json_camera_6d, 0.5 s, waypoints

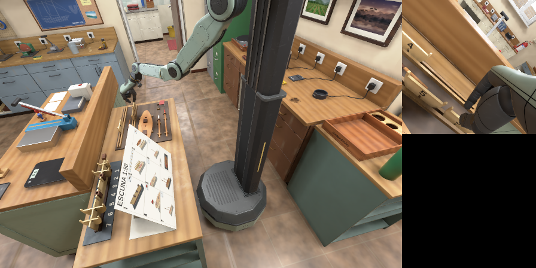R -504 -241 1314, 4 61 79, -98 18 -9, 2, tips 20 41 148, 21 72 150, 8 53 90, -13 49 80. Base. Camera 796, -7 -73 -68
{"arm": {"position": [-0.504, -0.241, 1.314], "rotation": [0.200, 0.774, -0.601, -0.979, 0.181, -0.094], "gripper": 0.002, "thumb": [0.020, 0.041, 0.148], "index": [0.021, 0.072, 0.150], "middle": [0.008, 0.053, 0.090], "ring": [-0.013, 0.049, 0.080]}, "base": [0.000, 0.000, 0.000]}

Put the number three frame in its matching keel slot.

{"arm": {"position": [-0.503, -0.210, 1.347], "rotation": [0.208, 0.778, -0.593, -0.978, 0.182, -0.105], "gripper": 0.007, "thumb": [0.020, 0.038, 0.149], "index": [0.021, 0.074, 0.150], "middle": [0.008, 0.053, 0.090], "ring": [-0.013, 0.049, 0.080]}, "base": [0.000, 0.000, 0.000]}
